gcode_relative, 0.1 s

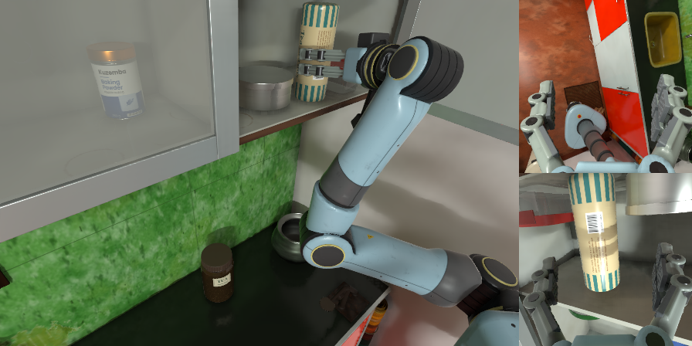R 367 -452 813, 37 -91 -19, 93 36 5, 102. L 310 504 638, 59 -1 -81, 48 -80 36, 104. Camera 462 150 952, 5 -82 -57, -100 -8 3

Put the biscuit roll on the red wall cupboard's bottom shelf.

T1 G91 G1 X0.5 Y7.4 Z-4.6 A-0.3 B-1.5 C1.1 S101.6
T2 G91 G1 X0.1 Y0.0 Z0.0
